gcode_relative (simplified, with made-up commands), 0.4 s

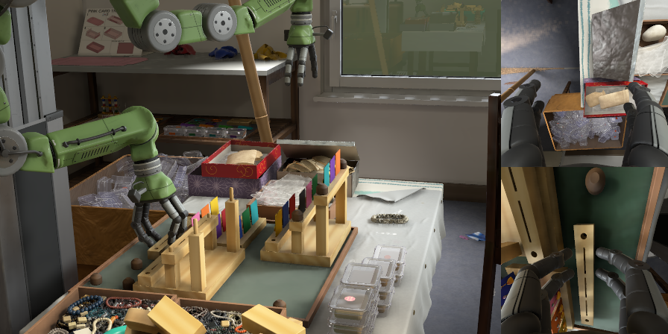R 255 14 36, 18 0 -98, -98 -3 -18, 34, tips 18 -25 146, 18 25 146, -18 26 146, -18 -25 146. L 382 667 294, 0 0 -100, 0 -100 0, 126, tips 18 74 147, 18 -74 147, -18 -74 147, -18 74 147. Base. Camera 980 -1340 621, -34 90 -27, 94 35 -3

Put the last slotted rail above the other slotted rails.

T1 G91 G1 X0.3 Y0.3 Z-6.6 A0.0 B0.0 C0.0 S23.6
T1 M100 (thumb) 0.0 2.1 0.0
T1 M100 (index) 0.0 -2.1 0.1
T1 M100 (middle) 0.0 -1.9 0.1
T1 M100 (ring) 0.0 2.0 0.0
